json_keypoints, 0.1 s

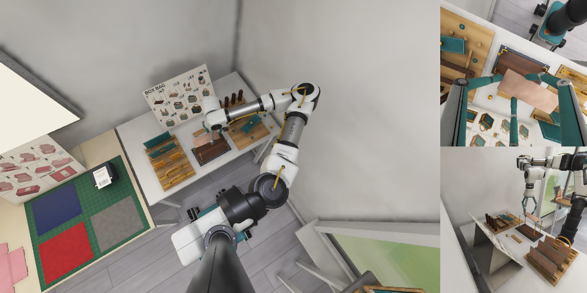R 433 -226 176, 0 0 -100, 11 99 0, 59, tips 0 -34 199, 32 19 199, -32 19 200. Base. Camera 26 -37 1158, 31 -18 -93, -50 -87 0
{"arm": {"points": [433.4, -226.2, 295.5, 428.7, -265.2, 175.4, 437.7, -186.5, 175.6], "thumb": [0.0, -33.6, 199.1], "index": [31.8, 19.1, 199.3], "middle": [-32.0, 19.2, 199.5]}, "base": [0.0, 0.0, 0.000]}

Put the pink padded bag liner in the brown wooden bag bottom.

{"arm": {"points": [425.7, -240.8, 264.3, 425.3, -272.5, 144.2, 425.3, -208.2, 144.4], "thumb": [0.0, -26.2, 198.0], "index": [15.1, 12.7, 195.4], "middle": [-15.2, 12.8, 196.4]}, "base": [-0.2, 0.1, 0.000]}
